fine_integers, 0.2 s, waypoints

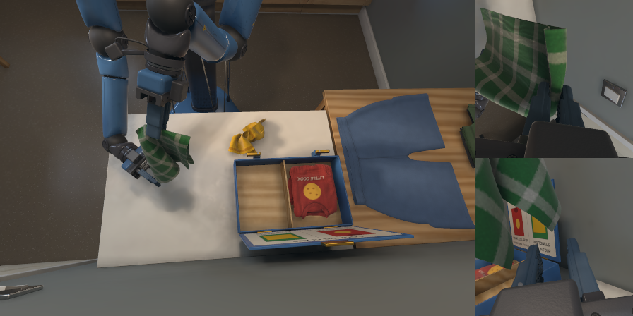R 565 -109 213, 62 74 24, 77 -64 0, 30. L 531 -58 480, 62 -26 -74, 69 -29 67, 13. Base. Camera 751 64 947, -31 9 -95, 6 100 7
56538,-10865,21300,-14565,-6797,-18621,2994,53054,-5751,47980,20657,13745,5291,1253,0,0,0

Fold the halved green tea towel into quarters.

56815,-10740,22634,-14336,-6604,-18849,2994,53087,-5741,48003,20656,13745,5290,845,-4,-16,-3
